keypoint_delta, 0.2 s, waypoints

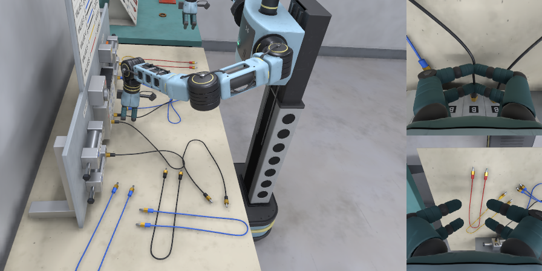R -3 652 1540, 0 100 0, 12 0 -99, 35, tips 19 -26 110, 19 26 110, -19 26 110, -19 -26 110. L -203 805 1003, -12 99 -2, 12 0 -99, 0, tips 19 4 110, 19 -7 110, -19 -5 109, -19 5 109. Base. Camera 842, 7 65 76, 99 -11 0

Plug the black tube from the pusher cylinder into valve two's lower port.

R500500500499500504501500495t500500500i500501500m500500500r500499500 L490500498502501496502501505t500485485i500522476m500520478r500480478 B500500500
